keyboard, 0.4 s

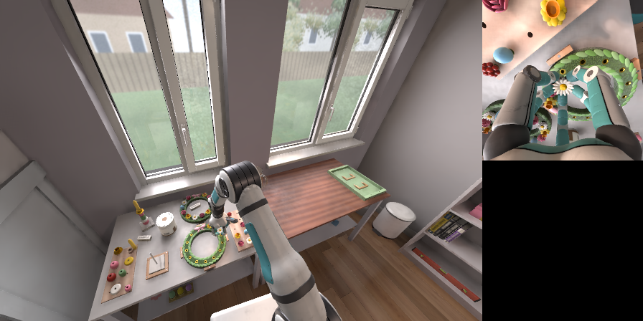R -124 887 544, 0 100 0, -92 0 -39, 30, tips 0 -23 146, 23 -7 146, 14 20 146, -13 18 146, -20 -7 146. Camera 964, 0 58 82, 100 0 0

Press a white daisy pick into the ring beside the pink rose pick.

> d2 f22 x15
